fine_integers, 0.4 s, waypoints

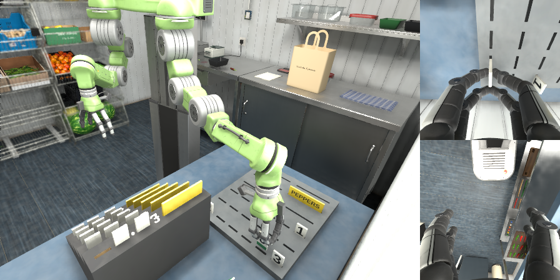R 314 -48 162, 0 0 -100, 0 100 0, 126, tips 18 -74 147, 18 74 147, -18 74 147, -18 -74 147. L 340 737 95, 4 17 -99, -98 19 0, 0, tips 19 8 146, 18 -7 147, -18 -5 145, -18 5 145. Base. Camera 814 840 678, -72 -46 -52, -56 83 4
31436,-4785,16212,0,31398,15,12610,1842,-7382,14668,1842,7364,14674,-1842,7364,14674,-1842,-7364,14674,34043,73665,9461,-19142,23142,1603,0,1852,843,14624,1842,-749,14674,-1842,-472,14537,-1842,543,14523,0,0,0

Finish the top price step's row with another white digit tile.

31442,-4786,16209,-1,31401,16,12610,1842,-7381,14669,1842,7362,14675,-1842,7362,14675,-1842,-7362,14675,44092,74044,19540,-14818,25977,2685,75,1852,-938,13674,1842,1919,13186,-1842,1828,13206,-1842,-1747,13184,-7,2,0
